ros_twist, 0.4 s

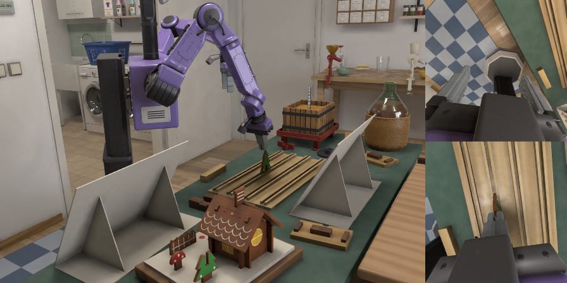R 470 -218 134, 26 21 -94, 65 -76 1, 4. L 424 164 310, 0 -1 -100, -1 -100 1, 94. Camera -14 -1664 625, 18 94 -29, 98 -20 -4

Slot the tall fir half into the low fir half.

right_twist: {linear: {x: 0.000, y: 0.001, z: 0.000}, angular: {x: 0.00, y: -0.01, z: 0.00}}
right_gripper: {position: 0.009}
left_twist: {linear: {x: 0.000, y: 0.000, z: 0.000}, angular: {x: 0.00, y: 0.00, z: 0.00}}
left_gripper: {position: 0.094}
